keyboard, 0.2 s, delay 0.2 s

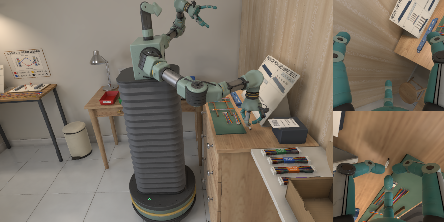R 370 607 997, 0 100 0, -100 0 9, 18, tips 0 -16 132, 15 8 133, -15 8 133. L 267 159 1645, 75 49 -44, -61 25 -75, 142, tips 0 82 147, 71 -41 147, -71 -41 147. Base. Camera 1588, -4 45 89, 100 9 0

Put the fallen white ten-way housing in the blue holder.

R> a1 f6 q4
